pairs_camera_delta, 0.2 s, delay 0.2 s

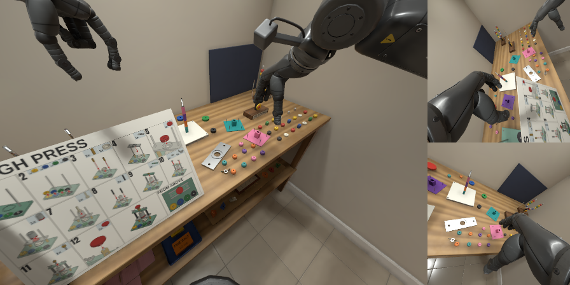R 143 -92 387, 1 75 66, -18 -65 74, 96, tips 15 -12 123, 21 106 124, 4 106 125, -13 107 122, -28 104 102. L -228 -145 275, 2 74 67, -50 59 -64, 56, tips 15 -11 124, 24 -82 126, 6 -82 125, -10 -40 66, -21 -40 59. Base. Head 5 33. Camera 463, -1 -75 -66

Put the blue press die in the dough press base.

R: position x=-1 y=+0 z=+0 | L: position x=-1 y=+0 z=+0 rotation rx=+0.0 ry=+0.0 rz=+0.1 thumb thumb_x=+0 thumb_y=+0 thumb_z=+0 index index_x=+0 index_y=+0 index_z=+0 middle middle_x=+0 middle_y=+0 middle_z=+0 ring ring_x=+0 ring_y=+0 ring_z=+0 little little_x=+0 little_y=+0 little_z=+0 | base forward=+76 left=-96 turn_left=+2.6 | head pan=-0.2 tilt=+0.1
